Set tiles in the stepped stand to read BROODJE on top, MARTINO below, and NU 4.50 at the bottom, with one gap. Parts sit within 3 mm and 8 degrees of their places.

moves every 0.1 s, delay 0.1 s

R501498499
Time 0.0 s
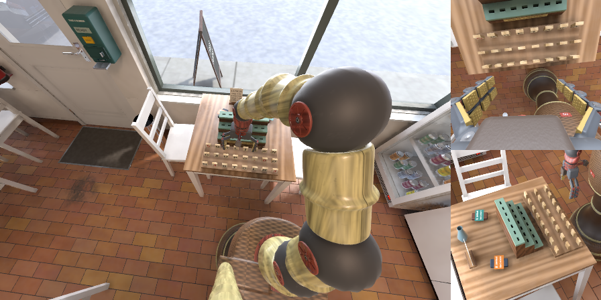C560 R517683360500600501598500482132e537541286

B502504501
B507513503
B513527505
B519540507
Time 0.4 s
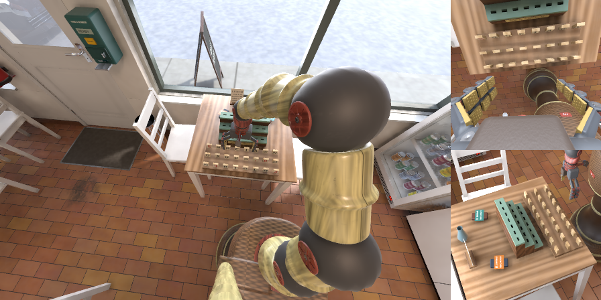C559 R516683361500600501598501482132e536542287

B524549510
B528555511
B528557511
B527555511
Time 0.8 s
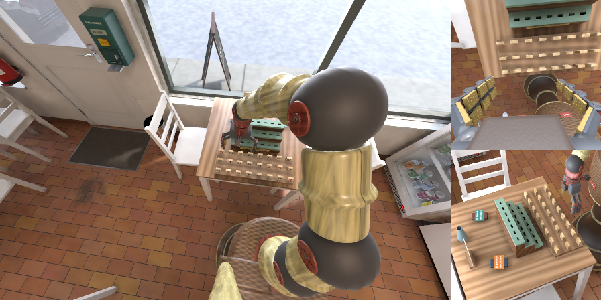C560 R517684360500600501598500482132e539542285

B524548510
B519538508
B513526505
B506513502
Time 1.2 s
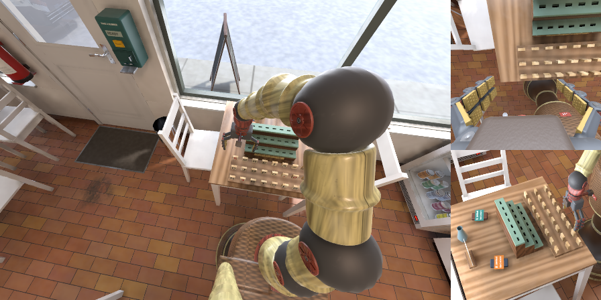C560 R519683359500600500598500482132e540541284

hold
hold
hold
hold
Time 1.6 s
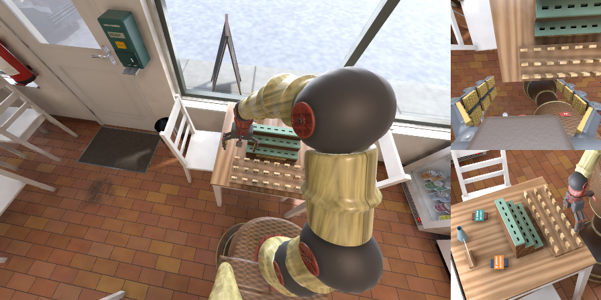C560 R518683360500600501598500482132e537541286

hold
hold
hold
hold
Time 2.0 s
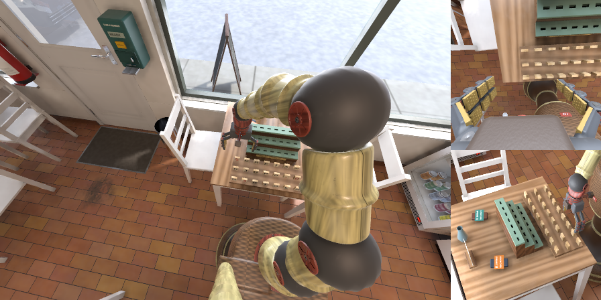C560 R518683360500600500598500482132e537542286

R503501497500492500460
R504504496500484500460
R507508493500480500460
R510511491500480500500
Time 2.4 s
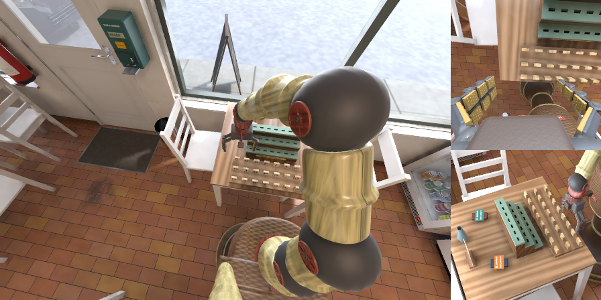C560 R518685359500600501600500496132e537542287

R514516488500480500460
R516519486500480500460
R517521485500480501460
R518523484500480500460
